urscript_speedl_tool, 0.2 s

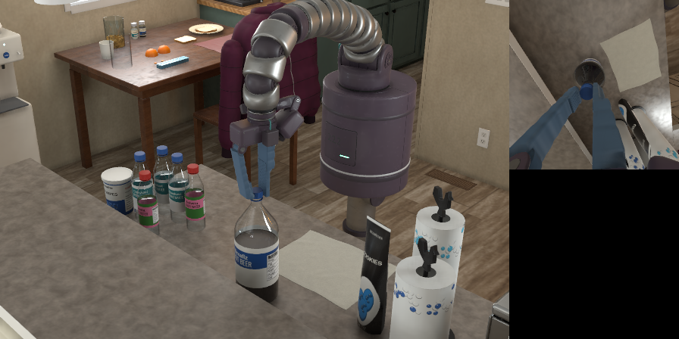R 9 806 1484, 0 100 1, 84 0 54, 30. Camera 1105, 0 45 89, 100 1 0

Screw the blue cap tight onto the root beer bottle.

speedl(in_tool([-0.029, -0.006, 0.006, -0.01, -0.01, 1.91]), a=5)
rq_move(254)
